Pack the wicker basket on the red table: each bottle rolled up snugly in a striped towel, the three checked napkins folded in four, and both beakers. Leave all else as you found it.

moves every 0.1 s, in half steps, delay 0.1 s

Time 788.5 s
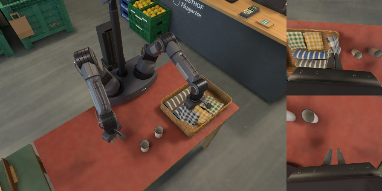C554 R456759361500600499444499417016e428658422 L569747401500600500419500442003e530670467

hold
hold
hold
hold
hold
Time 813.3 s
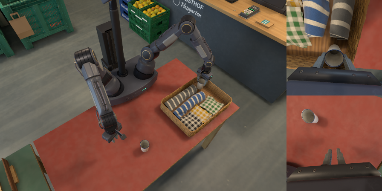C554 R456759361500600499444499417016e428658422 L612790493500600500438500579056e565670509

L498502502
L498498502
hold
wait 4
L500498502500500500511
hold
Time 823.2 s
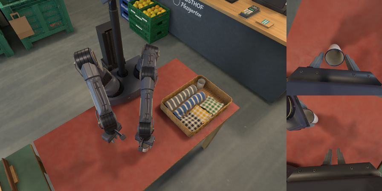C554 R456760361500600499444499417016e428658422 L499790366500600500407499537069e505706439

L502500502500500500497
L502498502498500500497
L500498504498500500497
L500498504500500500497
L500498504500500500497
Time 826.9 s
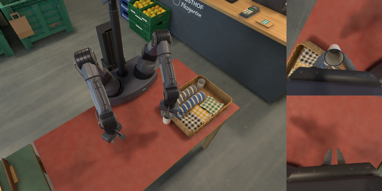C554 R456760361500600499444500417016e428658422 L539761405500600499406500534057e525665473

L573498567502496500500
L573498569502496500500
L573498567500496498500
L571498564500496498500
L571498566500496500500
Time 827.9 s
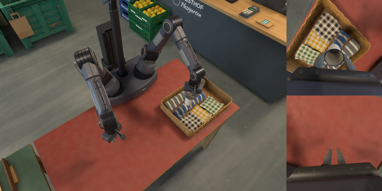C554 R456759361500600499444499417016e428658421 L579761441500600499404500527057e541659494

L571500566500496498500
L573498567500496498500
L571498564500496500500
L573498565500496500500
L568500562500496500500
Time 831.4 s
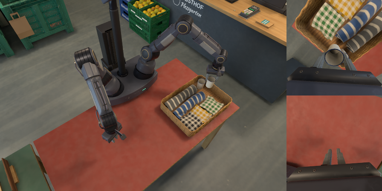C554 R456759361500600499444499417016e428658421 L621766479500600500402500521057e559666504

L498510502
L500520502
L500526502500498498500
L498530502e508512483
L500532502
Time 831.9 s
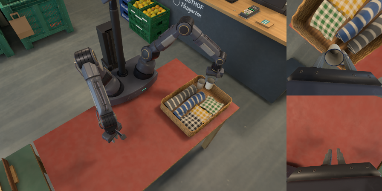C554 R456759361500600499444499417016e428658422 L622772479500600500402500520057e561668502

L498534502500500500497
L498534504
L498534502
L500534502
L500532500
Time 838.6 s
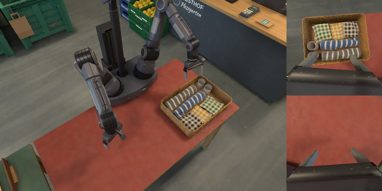C554 R456759361500600500444499417110e429658421 L581744468520592468414501450110e529656546

L470486495494486499500
L480492498496490500500
L490496501
L496498502
hold
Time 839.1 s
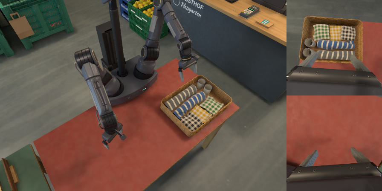C554 R456759361500600499444499417110e429658421 L575742466525591466419500441110e528657550

hold
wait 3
R498500500
hold
R498498502
hold
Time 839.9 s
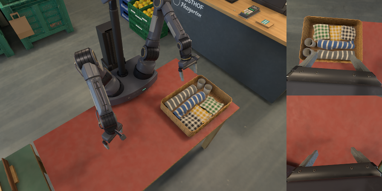C554 R456759361500600499444499417110e429658421 L575742466525591466419500441110e528657550

L500500502500500500460
L506504497502500500460
L515512492504500500460
L526522485508500503500
L539530478512498503460
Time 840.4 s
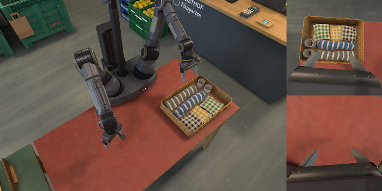C554 R456759361500600499444499417110e429658421 L579744464524592469419501441086e531655543

L549540473514498504460
L556548468515498506469
L560550467517498506500
L558548466518498504500
L556546466516500504500
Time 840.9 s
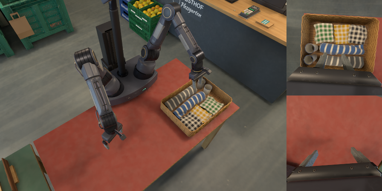C554 R456759361500600499444499417110e428658421 L594757455519597485420506440040e542656514

L556548466516500504500
L552550468514498504500
L544550471511498505500
L535550474509500505500
L531550473509500505500e531548435
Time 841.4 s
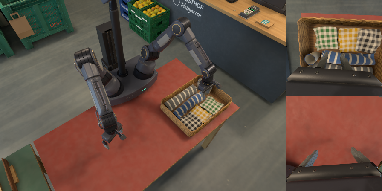C554 R456759361500600499444499417110e428658422 L607770447514599497420510441040e552664496

L529550473509500505500
L525548475508500505500
L523546478506500505500
L520538482506500503500
L513524487
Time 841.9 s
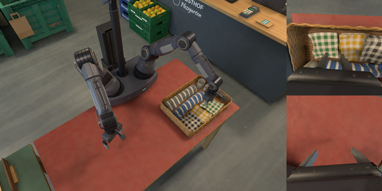C554 R456759361500600499444499417110e428658422 L615784440509599505420510441040e562680480

L509516493502500500500
L504506498
hold
hold
L498500500502500496494
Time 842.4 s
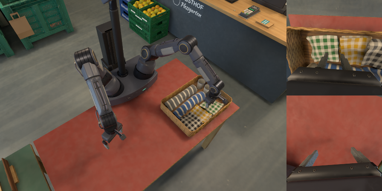C554 R456759361500600499444499417110e428658422 L616787438509599506420511442040e563683478

L498502500507498493500
L498506500512496487500
L498508500516494482500
L498508500519494476500
L498508498521492474500
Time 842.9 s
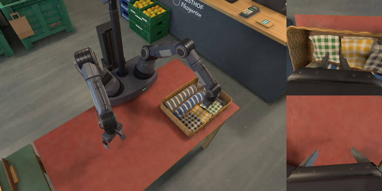C554 R456759361500600499444499417110e428658422 L616789438522596519425529441034e557685469

L496508498521492474500
L496508498521494474500
L496508500521494474500
L498508500519492476500
L498510500516494480500
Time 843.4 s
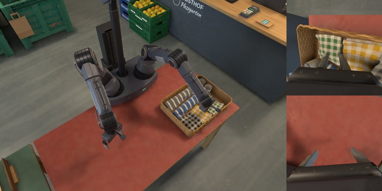C554 R456759361500600499444499417110e428658422 L615791437541583539439556444034e545693454

L500512500512496485500
L504514504507498493500
L505514507502500496500
L507514511
L507512511
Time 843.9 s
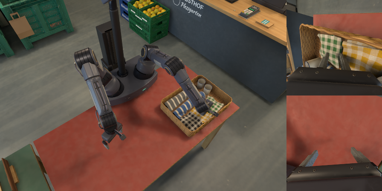C554 R456759361500600499444499417110e428658422 L616795438547577544445564447034e543699449

L509510511
L511506511
L511504511
L511502511
L507500509
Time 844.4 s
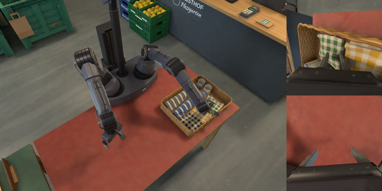C554 R456759361500600499444499417110e428658422 L619797440546577544445564447034e545700450

L505498507
hold
hold
hold
L500500502498500504512
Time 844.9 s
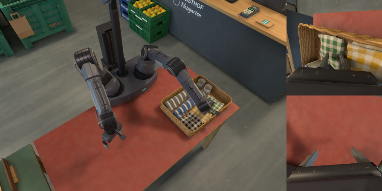C554 R456759361500600500444499417110e428658422 L620797441546577544445564447034e545700450

L500500502493500507500
L500500504489500511500
L500500504484500514500
L502502504482498518500
L502504502482500520500
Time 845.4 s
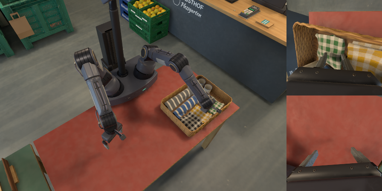C554 R456759361500600500444499417110e428658422 L620798441537586535438551440046e552695456

L502506502482500520500
L500506504482500520500
L500506504482500518500
L500508502482500518500
L500508502482500518500
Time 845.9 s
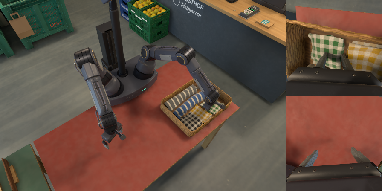C554 R456759361500600500444499417110e428658422 L620800442520596520431528434046e562692467

L500506502482500516500
L500502502487500513500
L500502502493500509500
hold
L498500502498500502500
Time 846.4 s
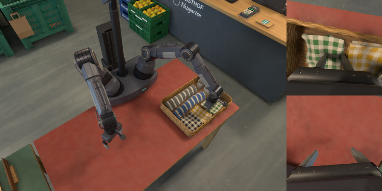C554 R456759361500600499444499417110e428658422 L620801442510599510429514431046e568693474

hold
L500498502
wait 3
L500500502
L500502502
L500504502
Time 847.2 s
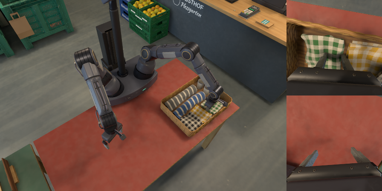C554 R456759361500600499444499417110e428658422 L620802442510599509428513431046e568693474

L500504502
hold
L498504502
hold
hold
L500504502500500500495
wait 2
L498502502502500500505
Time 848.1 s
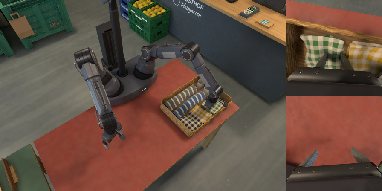C554 R456759361500600499444499417110e428658421 L620802442510599509428513431041e569693474

L498502504502500500505
L500504504500500498505
L500504504500498498505
L500504504502498500505
L500502504502500500505
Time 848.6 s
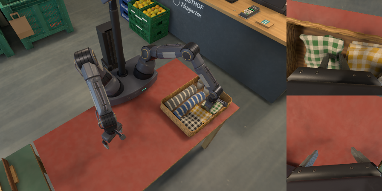C554 R456759361500600499444499417110e428658422 L620802442510599509429513431031e569693474

L500504504500500500505
L500504504500500500505
L500502504500500500505
L500502504500500500505
L500504504500500500505
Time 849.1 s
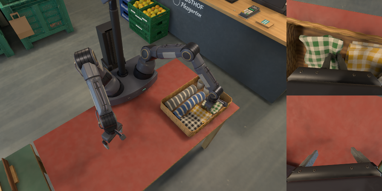C554 R456759361500600499444499417110e428658422 L620802442510599509429513431017e569693474

L500504504502500500505
L500504504502500500505
L500504504500500500505
hold
L498504502500500500505
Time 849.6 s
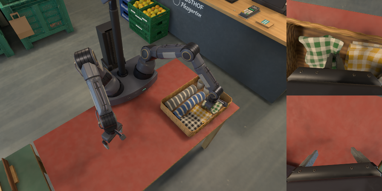C554 R456759361500600499444499417110e428658422 L621802442510599509429513431010e569693474

hold
L500504504500500500505
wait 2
L500496502
L500492502500500502500
L500484502500502502505
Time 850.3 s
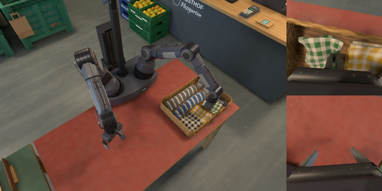C554 R456759361500600500444499417110e428658422 L621802442510599509429513431009e569693474

L500474504498502502500
L498466504498502504505
L500458504498504504500
L502456502498504504500
L500456502498504504505
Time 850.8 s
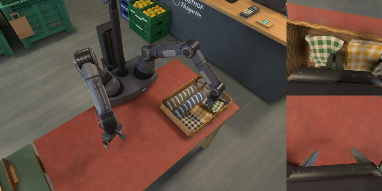C554 R456759361500600499444499417110e428658422 L621794442507599507426510433008e568688479

L500458502496504504500
L500456500495504506500
L498458500495504508500
L496458500495504508500
L496456500495506508500
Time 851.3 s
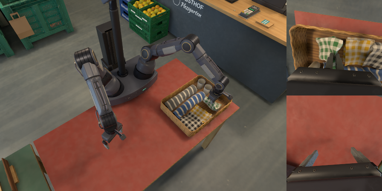C554 R456759361500600499444499417110e428658422 L621782442502600503424504436008e568683484

L496456500493506507500
L496456500493506507500
L496458500495504508500
L496462498495504508500
L496470500495504506500
